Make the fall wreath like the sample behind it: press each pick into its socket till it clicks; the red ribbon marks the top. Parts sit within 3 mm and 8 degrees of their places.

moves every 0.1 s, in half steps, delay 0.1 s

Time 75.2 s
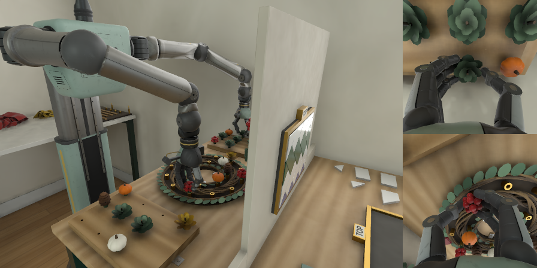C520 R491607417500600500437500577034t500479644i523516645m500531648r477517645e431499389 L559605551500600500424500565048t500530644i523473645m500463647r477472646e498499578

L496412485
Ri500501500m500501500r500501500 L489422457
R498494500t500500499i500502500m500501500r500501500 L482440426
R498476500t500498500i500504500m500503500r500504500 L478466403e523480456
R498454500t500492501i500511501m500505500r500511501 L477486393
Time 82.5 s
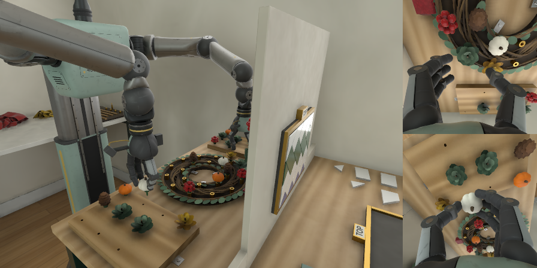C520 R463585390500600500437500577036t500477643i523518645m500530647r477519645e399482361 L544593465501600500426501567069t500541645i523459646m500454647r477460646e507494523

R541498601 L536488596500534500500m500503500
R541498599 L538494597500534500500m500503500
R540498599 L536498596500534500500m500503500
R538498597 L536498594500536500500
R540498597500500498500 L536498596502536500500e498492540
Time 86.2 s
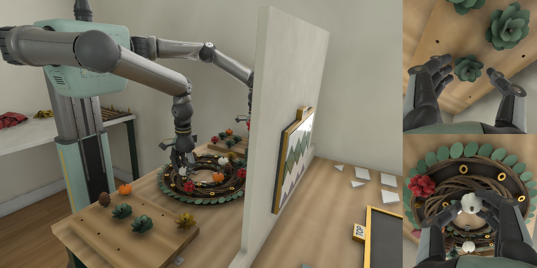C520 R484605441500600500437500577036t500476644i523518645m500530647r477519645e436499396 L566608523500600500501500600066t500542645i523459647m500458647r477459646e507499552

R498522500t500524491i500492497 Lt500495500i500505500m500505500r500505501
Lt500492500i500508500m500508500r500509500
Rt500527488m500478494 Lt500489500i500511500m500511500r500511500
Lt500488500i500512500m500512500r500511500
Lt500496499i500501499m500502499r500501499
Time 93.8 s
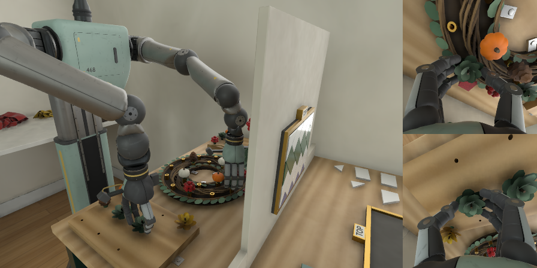C520 R460608373500600501437500577048t500470644i523527646m500535647r477527646e399495360 L529607425500600500501500600048t500530644i523475645m500464647r477473646e485508481

hold
R500478502 L499498506t500482495i500507498m500513498r500509498
R500460502 L499500506t500497500i500501500m500502500r500502500
R500466504 Lt500501500i500499500m500499500r500499500
R500480502e504486502
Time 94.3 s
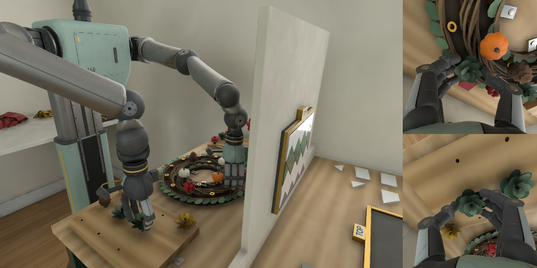C520 R460604373500600500437500577048t500470644i523527646m500535647r477527646e398493359 L529607425500600500501500600050t500531644i523474645m500464647r477472646e486508481

R500464504e502474502 Lt500500499i500499500m500499500r500499500
R505434509 L499496506t500501500i500499500r500499500
R522424520 L499474508t500503500i500495500m500496500r500496500
R540432537 L499448510t500508501i500487501m500493500r500490501
R557456550 L500428520t500509501i500484501m500493500r500489501
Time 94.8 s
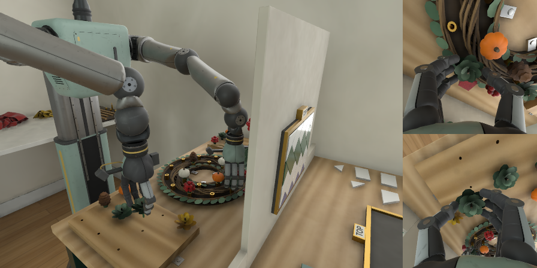C520 R462592375501600500437500577048t500470644i523527646m500535647r477527646e397485360 L529606425500600501501499600055t500534644i523471646m500461647r477470646e486507481

R566478561 L500426536500502500500i500490501m500496500
R569492564 L505446569500516500500i500496500m500499500r500496500
R569498564 L505470597500530502500m500502500
R570500562 L506488611500536502500i500501500
R572498562 L506496611500538500500m500503500e535474600
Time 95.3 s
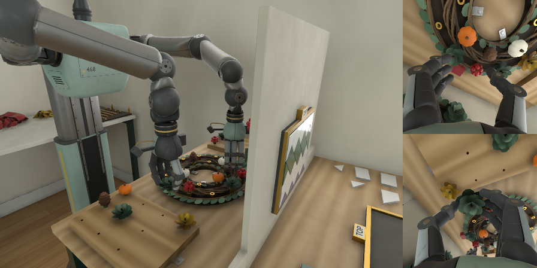C520 R480586390500600500437500577048t500470644i523527646m500535647r477527646e414484370 L530591439500600500513500599068t500542645i523458647m500456647r477459647e501493502

R570498562 L508498612500538500500
R568498562e568508580 L508498612500538500500
R568498560 L506498609500538500500
R568498558 L508496612502538500500
R559502551 L508498612502538500500
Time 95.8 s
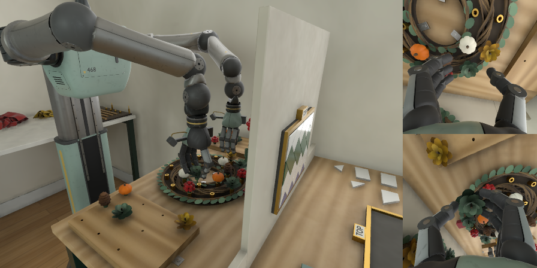C520 R499586407499600500437499578048t500470644i523527646m500535647r477527646e432486390 L533591469501600500547500588066t500542645i523459647m500458647r477459647e508487532

R544508539 L508498608500538500500e495486584
R526514523 L509498606500538500500e489484579
R511516511 L506498607502538500500e485492579
R500512504 L506498607502538500500e480510588
L509498604500538500500e479516580
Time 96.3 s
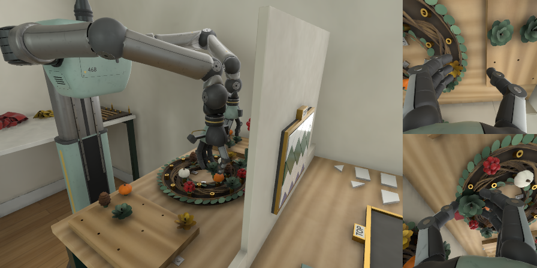C520 R510589416499600500437499578048t500470644i523527646m500535647r477527646e440491405 L535591499500600500575500566066t500542645i523459647m500458647r477459647e505484557

L507510587500538500500e481518560
L505522567500536498500e485524543
L500528540502530498500e494524519
L500524516502522498500
R496498498 L498514504
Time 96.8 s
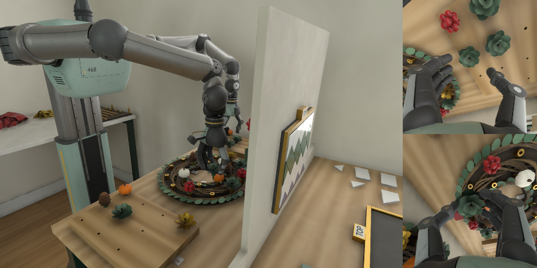C520 R511589417500600500437500577048t500470644i523527646m500535647r477527646e440492405 L537595520500600500593500538066t500542645i523459647m500458647r477459647e500489574

L496504500500502500500
L496498500
hold
hold
hold
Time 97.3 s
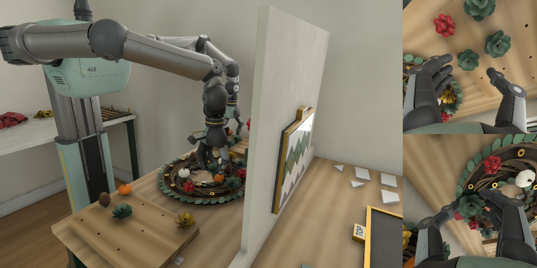C520 R511589416500600500437500577048t500470644i523527646m500535647r477527646e440492406 L537597520500600500594500533066t500542645i523459647m500458647r477459647e500489574

R494500497 L496496496
R492500495 L497496494
hold
hold
hold
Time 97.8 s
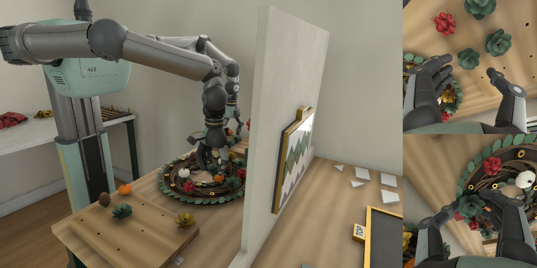C520 R510590416500600500437500577048t500470644i523527646m500535647r477527646e440492405 L537597520500600500594500533066t500542645i523459647m500458647r477459647e501489573

R496532502 L498520500
R494564499 L498540500
R494566499 L498546500
R498548498 L498540498
R496532500 L496526500
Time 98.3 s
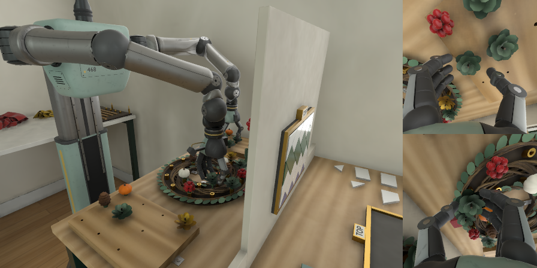C520 R510600416500600501437499577048t500470644i523527646m500535647r477527646e441499407 L537604520500600500594500533066t500542645i523459647m500458647r477459647e502493571

R494520501 L494514499
hold
R496502500
L500498498
hold
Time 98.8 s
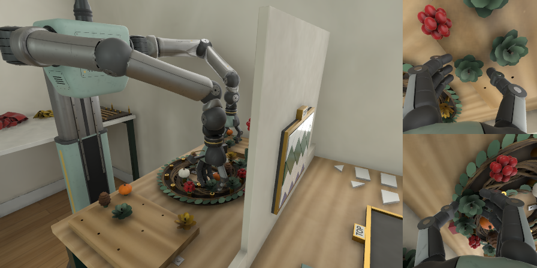C520 R510605416500600500437500578048t500470644i523527646m500535647r477527646e441502409 L537609520500600500594500533066t500542645i523459647m500458647r477459647e502495570

R496500500
R496514500
R496528500 Lt500498500i500502500m500502500r500502500
R496522500 Lt500495500i500505500m500505500r500505500
Rt500529490m500479496r500486497 Lt500491500i500508500m500508500r500508500
